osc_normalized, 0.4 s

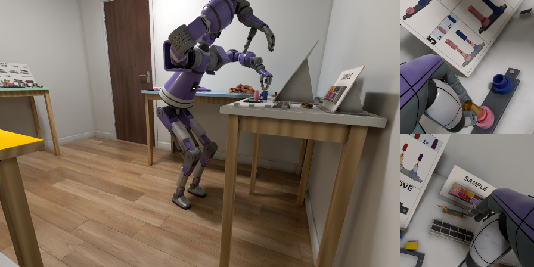R 562 -204 1076, 0 0 -100, 100 0 0, 96, tips 15 -12 123, 21 106 124, 4 106 125, -13 107 122. L 414 343 910, 5 -3 -100, -95 31 -5, 4, tips 15 -34 124, 16 -60 125, 7 -45 63, -10 -43 56. Base. Camera 910 -1029 929, -60 76 -26, 78 62 2

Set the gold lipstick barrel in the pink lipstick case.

[0.000, 0.000, 0.000, 0.000, 0.000, 0.000, -1.00, 0.000, 0.000, 0.000, 0.000, 0.000, 0.000, 0.000, 0.000, 0.000, 0.000, 0.000, 0.000, 0.000, 0.000, 0.011, 0.000, 0.000, 0.000, 0.78, 0.006, 0.037, 0.002, -0.001, -0.030, 0.003, 0.000, 0.000, 0.000, 0.000, 0.000, 0.008, 0.000, 0.000, 0.000]
